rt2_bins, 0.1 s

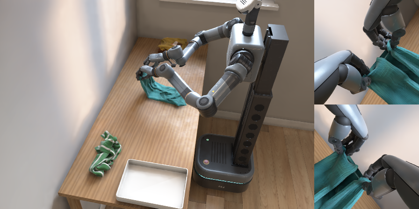R 622 7 149, 46 -6 -89, 87 24 43, 0, tips 18 44 121, 25 59 125, 6 60 124, -13 54 121. L 641 121 146, 46 -5 -89, -77 48 -43, 0, tips 17 -45 121, 25 -60 125, 6 -58 124, -13 -53 121. Base. Camera 292 1527 1208, 13 -74 -66, -98 -18 1

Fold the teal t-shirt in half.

0 128 128 128 128 128 128 254 128 128 128 128 128 128 128 128 128 128 128 128 128 128 128 128 128 128 255 128 128 128 128 128 128 128 128 128 128 128 128 124 128 128
